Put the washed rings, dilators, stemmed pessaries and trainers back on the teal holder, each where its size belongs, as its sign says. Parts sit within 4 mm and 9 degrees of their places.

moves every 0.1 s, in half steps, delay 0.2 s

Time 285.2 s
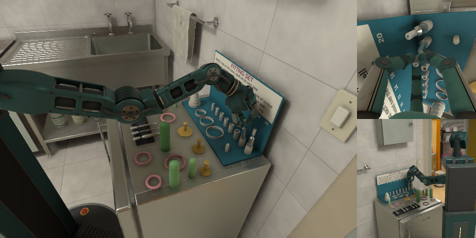C538 R564612395539592511410535527008t500488652i511506652m489506653e465577372

R504510501i492499497m508499496
Ri492499497m509498496
Ri492499497m509499496
Ri492499497m508499496
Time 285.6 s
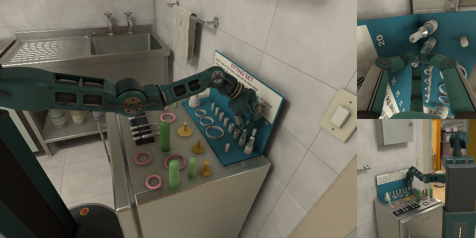C538 R566615396539591511410535527008t500488652i510506652m489506653e465574372

Rt500503499i496500499m504499498
Rt500501500i500500501m500500501
Rt500499500i501501500m499500500
Rt500498500i502501500m499501500
Rt500498499i502501499m498501499
Rt500497500i503502500m498501500
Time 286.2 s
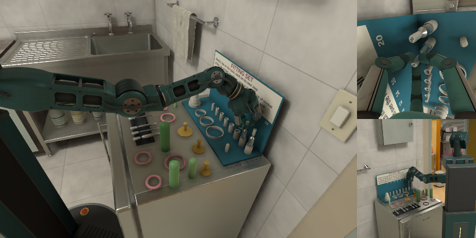C538 R566615396539591511410535527011t500486653i511507652m488507653e465575372

Rt500496500i505503501m496502500
R500500500i504502501
hold
Rt500499500
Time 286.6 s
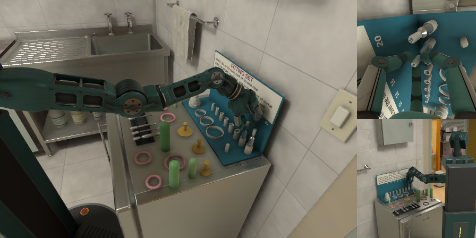C538 R566615396539591511410535527019t500482653i516509652m485509653e465575372

R500490500
R496474499
R487458498499500498500
R474452496499500496500
R456452495497498490500
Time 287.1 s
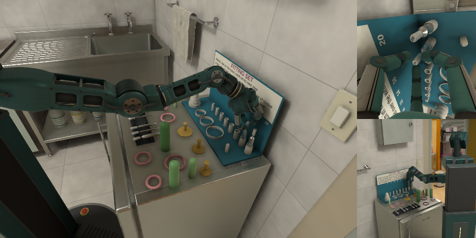C538 R565612396539591511410535527021t500481653i516509652m483510653e465576372

R437456493496498487500
R420462494495498483500
R406466494493498479500
R393472494493498477500
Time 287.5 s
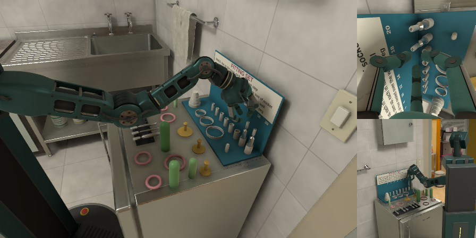C538 R555602394546588510413543525021t500481653i516509652m483510653e457592372

R389478495493498477500
R387484496491496478500
R386490498491496478500
R387498500491494480500
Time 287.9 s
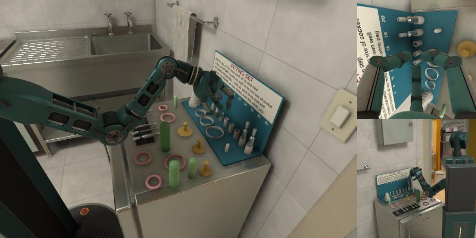C538 R533596393561579507422558521021t500481653i516509652m483510653e441609372

R387506502490494480500
R389512501490492480500
R389518501490492482500
R390526503491490484500
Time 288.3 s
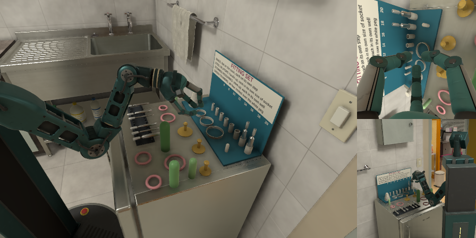C538 R507596393573568505432573513021t500481653i516509652m483510653e421622369

R392532505491488484500
R396540503491488486500
R399546505492486488500
R403554505493484492500
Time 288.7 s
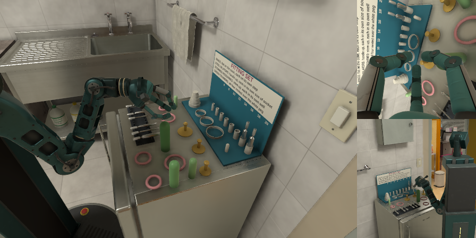C538 R487601394580560507440580504021t500481653i516509652m483510653e398631356

R407560504494482494500
R411568505494482495500
R416576506495480497500
R427578506496480499500
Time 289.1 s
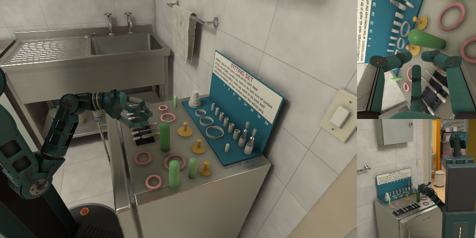C538 R466612394582555513445583494021t500481653i516509652m483510653e383631334

R441578506499480503500
R460570506499482504500
R481556506499486503500
R494538506
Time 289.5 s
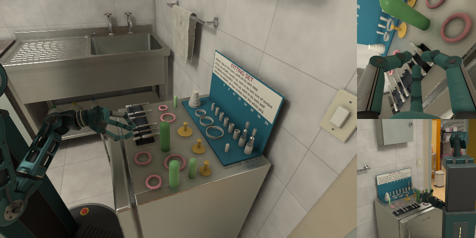C538 R452627395580555523447583485021t500481653i516509652m483510653e382627316

R499520503501496502500
hold
hold
hold
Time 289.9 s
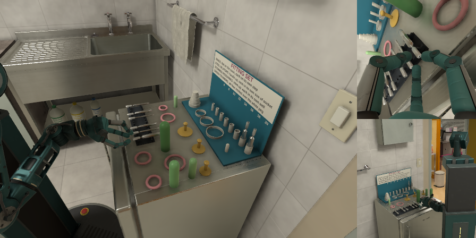C538 R451634396578556528447583482021t500481653i516509652m483510653e382626313

R512508505
R524516509
R531520511498500501500
R529518512
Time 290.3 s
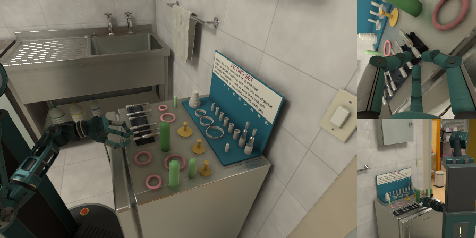C538 R452635397578556528447583482021t500481653i516509652m483510653e380626315

R519512507
hold
hold
Rt500503500i498499500m503498500
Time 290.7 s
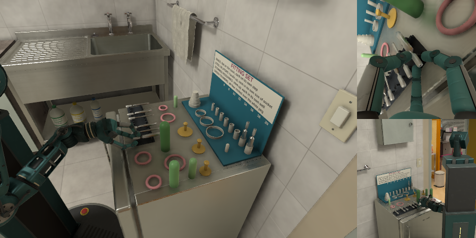C538 R457638399578557527447582481021t500481653i516509652m484509653e378627319

Rt500505500i496497500m505497500
Rt500505500
Rt500505500i495497500m505497500
Rt500500499i495497500m505497500
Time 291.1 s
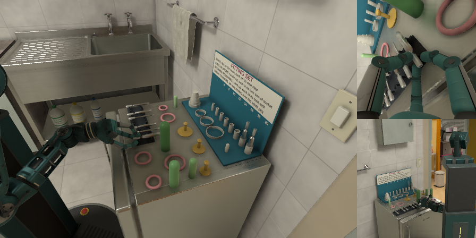C538 R457638399578556527447583481014t500485653i513508653m487507653e378627319

R500500500t500502499i499499499m501499499
Rt500505498i495497497m505497497
Rt500507498i494497496m506496496
R500498500t500505498
R498484501
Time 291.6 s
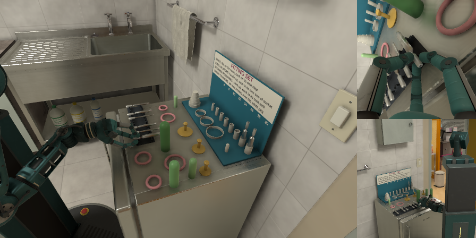C538 R457638399578556527447583481010t500487653i512507653m489506653e378627319

R498466501
R505444503
R514430504
R523422507
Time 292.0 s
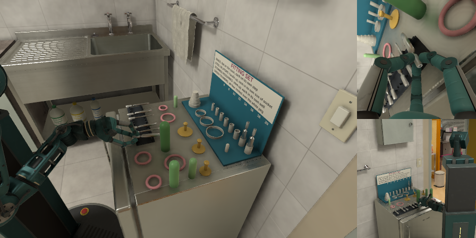C538 R457634399578557527447582481009t500488652i512507652m489506653e379628320

R535420512500502500500i494497497
R553430517504506501500
R571444520506512505500
R587454517507514508500
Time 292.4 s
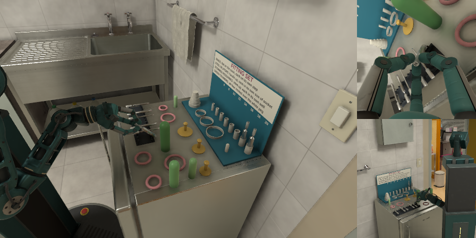C538 R463617401578557527446582482008t500488652i511507652m490506652e382631333

R598456511509516514500
R603456501510516518500
R601456493509514520500
R601458489507512523500
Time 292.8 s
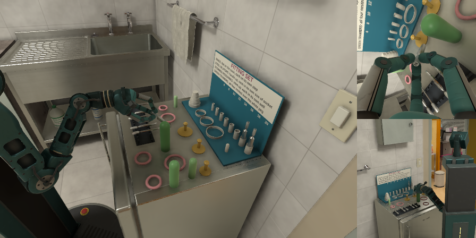C538 R481608404575562522438578493008t500488652i511507652m490506652e399631356

R601460487505512523500
R603462487503512524500
R605466486504512526500
R607470487504510526500
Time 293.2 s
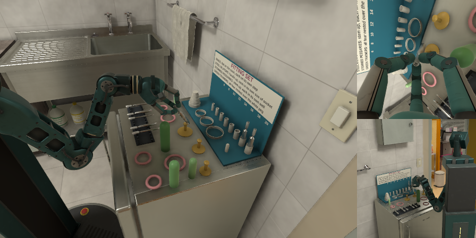C538 R503600402566573519425567502008t500488652i511507652m490506652e424621369

R607478487505510523500
R606488490505512522500
R609496493502512520500
R609506499502512518500
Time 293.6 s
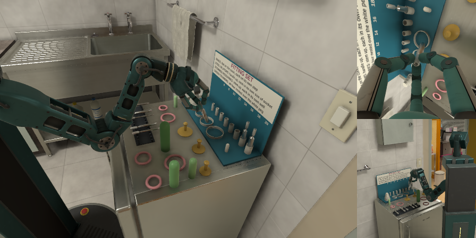C538 R525595399552584516415551510008t500488652i511507652m490506652e445605373

R606516504503512516500
R593524509503510510500i494498497m506498497
R577528511502508506500
R554526510501506504500t500502499m506498497
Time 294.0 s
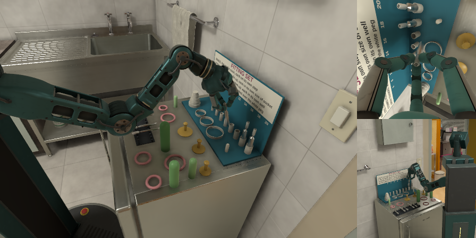C538 R550597399540591514409537518008t500488652i511507652m490506652e459587374

R535520510i494498497m506498497
R515514508i494498497m506498497
R504506505i494498497m506498497
Ri494498497m506498497
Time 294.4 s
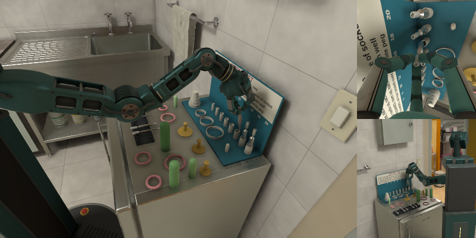C538 R558601400538592513409535521008t500488652i511507652m490506652e463580374

Ri494498498m506498497
R499502503i494498497m506498497
R496508508i494498497m507498497
R493518513i494497497m507498497
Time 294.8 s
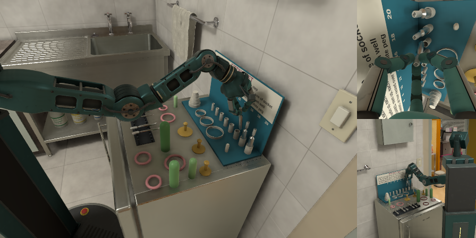C538 R558602401539591513409536521008t500488652i512507652m490506652e462580374

R493524513i494498497m507498496
R499524509i494498498m507498497
R504522507i494498498m507498497
R511522509i494498497m506498497
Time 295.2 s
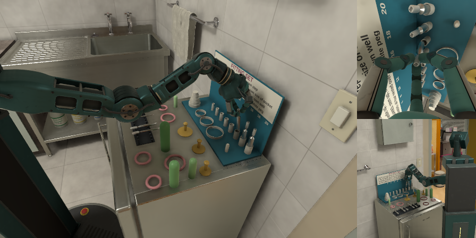C538 R557606403539591513409536521008t500488652i511507652m490506652e461582375

R518518511i494498497m507498497
R525516513i494498497m507498497
R520522510i494498497m507498496
R513528507i494498498m507498497
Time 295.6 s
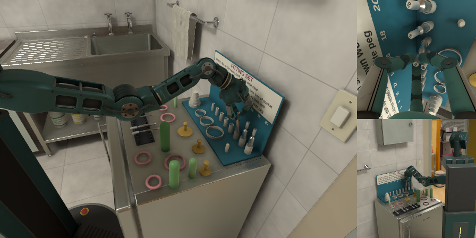C538 R560610405539591513409536521008t500488652i511507652m490506652e463578377

R506520505i494498498m507498497
Ri495498498m507498497
Ri495498498m507498497
Ri495498498m507498497
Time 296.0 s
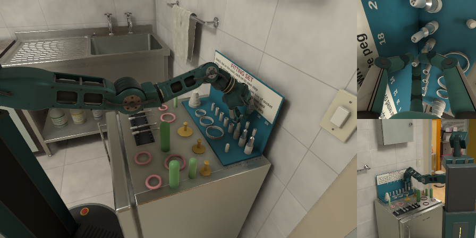C538 R562614406539591513409536521009t500487652i511506652m490506652e463575377

R500504500t500502499i496498498m505498497
Rt500501500i499499500m502499499
Rt500499500i501500500m499500500
Rt500499500i501501500m499501500
Rt500498500i502501500m498501500
Rt500497500i503502500m498501500
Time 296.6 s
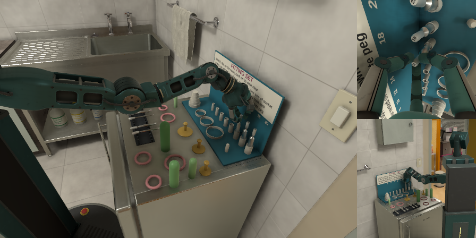C538 R562615406539591513409536521011t500486653i512507651m489507653e463575377

Rt500496500i504502501m497502500
Rm496502500
hold
hold
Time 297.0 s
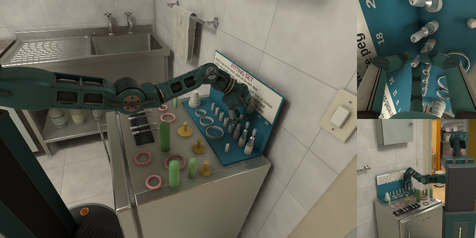C538 R562615406539591513409536521017t500482653i515509652m486508653e463575377

R500496500
R497482499
R491466499
R477462501499500498500
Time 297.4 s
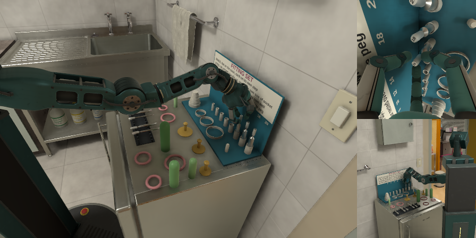C538 R562615406539591513409536521021t500481653i516509652m484509653e463576377

R458466505499496496500
R433482513498494492500
R412494519497492490500
R396506524496492489500
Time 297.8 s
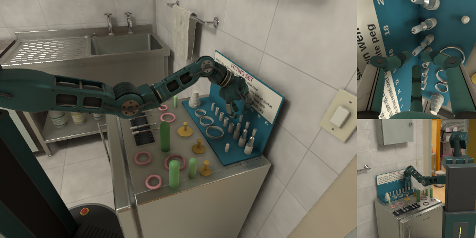C538 R556607407541590513410538519021t500481653i516509652m484509653e458586377

R392508523496492489500
R390512524496490489500
R391512526496490489500
R391514526496490489500
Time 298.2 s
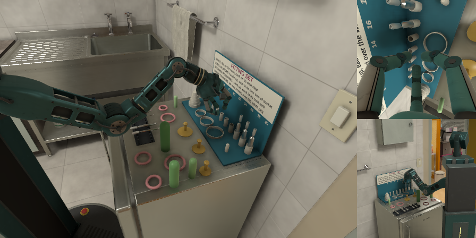C538 R535608412548587514412546513021t500481653i516509652m484509653e442605378

R391514526496490487500
R391516526496492487500
R391518526496492487500
R393518527496490489500
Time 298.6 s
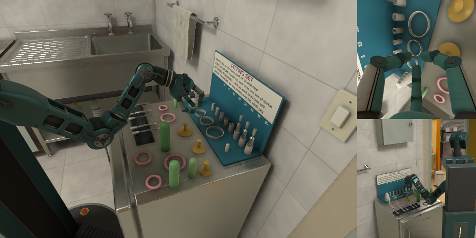C538 R512610417555582516417555506021t500481653i516509652m484509653e425618377

R393520527498490486500
R393520527498490486500
R393522525496490487500
R393522527496490487500
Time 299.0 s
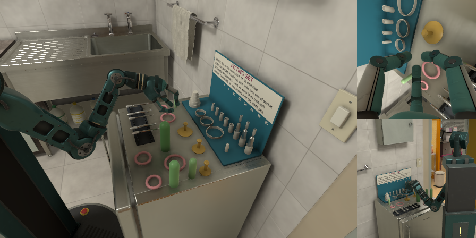C538 R486615423563575518423564498021t500481653i516509652m484509653e408626372

R395526527496490487500
R395528527496490487500
R398530528496490487500
R398536528496490487500
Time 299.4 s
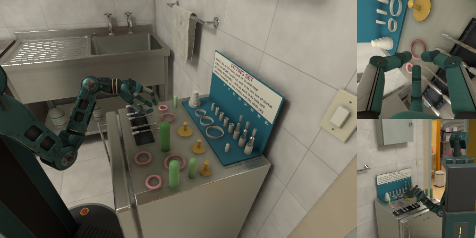C538 R467619428569570520430571492021t500481653i516509652m484509653e395630364

R402540529496490487500
R412540528496490489500
R424542526497490490500
R450540522498492492500
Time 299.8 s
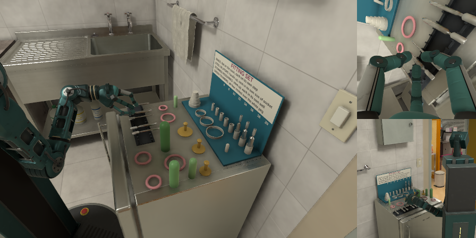C538 R446626434574563524439578485021t500481653i516509652m484509653e389631357

R476536518498496494500
R493522511499498496500
hold
hold
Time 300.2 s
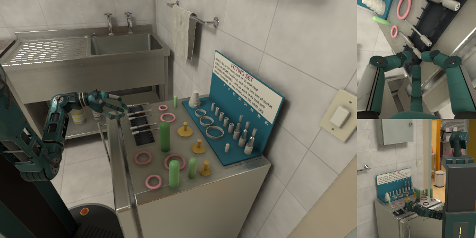C538 R437633438577559526444581481021t500481653i516509652m484509653e388632356

hold
R512508505501498502500
R525518507
R532522507499498503500
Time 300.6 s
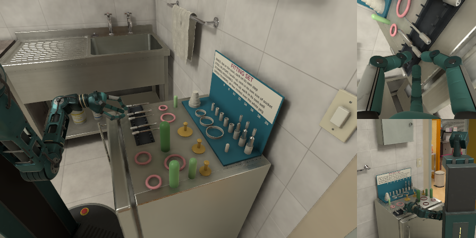C538 R437634438577558527445581481021t500481653i516509652m484509653e388632356

R530520507
R518510505500498500500
hold
R500500500
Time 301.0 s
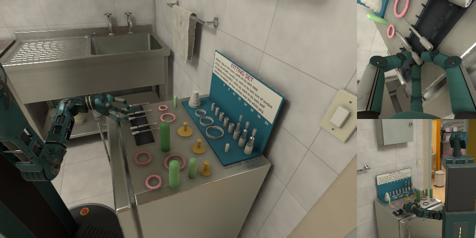C538 R443638440576560527444580480021t500481653i516509652m484509653e389632356

hold
R500500500t500504500i498499500m503499500
Rt500506500i496498500m504497500
Rt500506500
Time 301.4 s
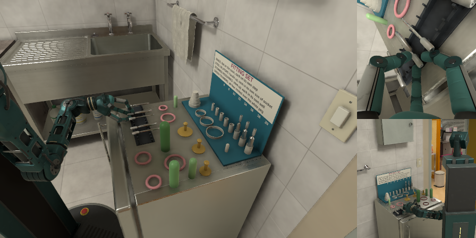C538 R443638440576559528444580479020t500482653i516509652m484509653e389632356

Rt500506500i496498500m505497500
Rt500501499i496498500m505497500
Rt500502499i499500500m501499500
Rt500506497i495497497m505497497
Ri494497496m505497496
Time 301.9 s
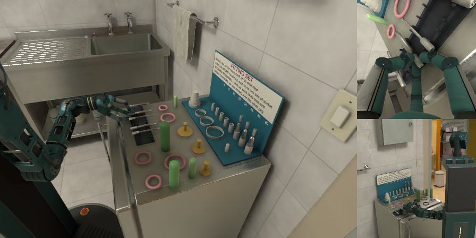C538 R443638440576559528444581479011t500486653i513507653m488507654e389632356

R500498500
R500484500
R500466500
R505446503
R514430504
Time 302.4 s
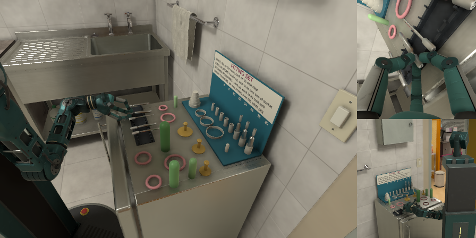C538 R443635440575559528444580479009t500489652i512507652m489507652e389631356

R523422507t500502499m506497497
R535420510
R552428505501502504500m505498498
R572438494502504508500i495498498m505498498
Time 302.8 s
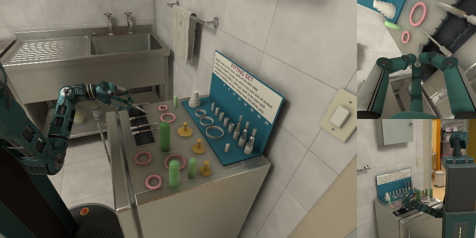C538 R447619441575560528444580479008t500490652i512507652m489506652e390630364

R587454483504508511500i495498498m505498498
R597468476504510513500i495498498m506497497
R604476469505510515500i494498497m506497497
R603478468505510515500i494498497m506498497
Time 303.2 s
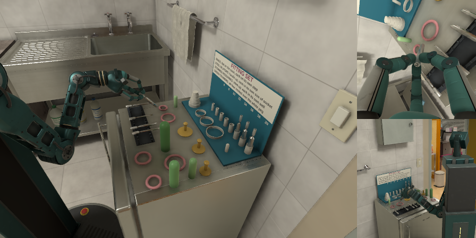C538 R465609439571565525437576484008t500490652i512507652m489507652e397627373

R602480466505510515500i494498497m506498497
R602484466503512516500i495498498m506498497
R602486466503512518500i495498498m506498497
R602484466503512518500i495499498m506498497
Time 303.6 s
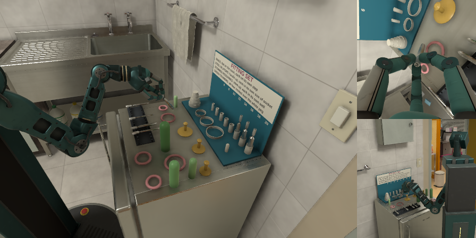C538 R487606432565573522427568491008t500490652i512507652m489506652e411622379

R604486463503512518500i494498497m506498497
R602486464505512515500i494498497m506498497
R602488464505512515500i494498497m506498497
R602488464503512518500i494499498m506498497
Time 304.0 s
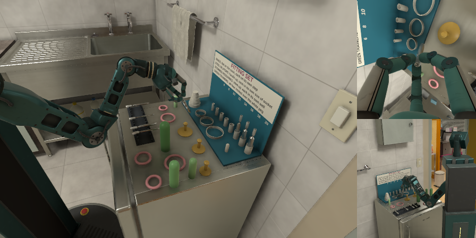C538 R508603424556581519418557499008t500490652i512507652m489506652e428614382

R602488464503510518500i494499498m506498497
R602488464505510515500i494499498m506499497
R602490466504512513500t500501499i494499497m507498497
R601494468502510514500i494499497m507498497
